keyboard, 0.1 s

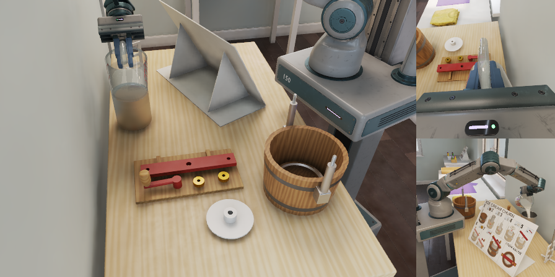R -207 451 801, 16 55 -82, -98 0 -19, 15. Base. Camera 724, 0 66 75, 100 0 0

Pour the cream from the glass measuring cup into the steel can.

> a1 r2 w4 k2 x15
